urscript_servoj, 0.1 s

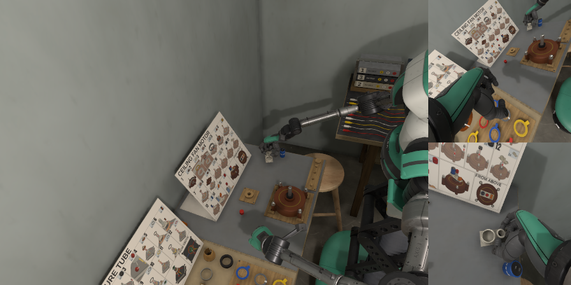R joints 32 36 -48 70 36 -35 46, 570 -224 24, 5 30 -95, 98 -18 0, 8, tips 18 30 106, 19 62 108, 6 43 70, -9 40 62, -21 40 56. L joints 95 87 -118 108 111 -35 -28, 403 321 187, -11 -15 -98, -81 58 1, 22, tips 16 -22 107, 17 -72 107, 6 -44 74, -10 -40 66, -22 -39 60. Torso joints 359. Base. Camera 238 836 1235, 37 -62 -70, -91 -39 -13
servoj([0.5534, 0.6303, -0.8371, 1.2284, 0.6264, -0.6085, 0.8038]) # right
rq_move(235) # right
set_thumb([0.018, 0.030, 0.106]) # right
set_index([0.019, 0.062, 0.108]) # right
set_middle([0.006, 0.043, 0.070]) # right
set_ring([-0.009, 0.040, 0.062]) # right
set_little([-0.021, 0.040, 0.056]) # right
servoj([1.6625, 1.5194, -2.0604, 1.8896, 1.9299, -0.6171, -0.4903]) # left
rq_move(198) # left
set_thumb([0.016, -0.022, 0.107]) # left
set_index([0.017, -0.072, 0.107]) # left
set_middle([0.006, -0.044, 0.074]) # left
set_ring([-0.010, -0.040, 0.066]) # left
set_little([-0.022, -0.039, 0.060]) # left
set_torso([0.359])
set_base([0.000, 0.000, 0.0000])

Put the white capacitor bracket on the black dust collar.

servoj([0.4511, 0.6648, -0.7872, 1.4840, 0.4194, -0.7663, 1.0463]) # right
rq_move(255) # right
set_thumb([0.018, 0.036, 0.103]) # right
set_index([0.020, 0.054, 0.104]) # right
set_middle([0.006, 0.043, 0.067]) # right
set_ring([-0.009, 0.040, 0.059]) # right
set_little([-0.020, 0.040, 0.055]) # right
servoj([1.6611, 1.5184, -2.0614, 1.8881, 1.9311, -0.6151, -0.4924]) # left
set_thumb([0.017, -0.022, 0.107]) # left
set_index([0.016, -0.072, 0.107]) # left
set_little([-0.021, -0.039, 0.060]) # left
set_base([0.000, 0.000, -0.0004])
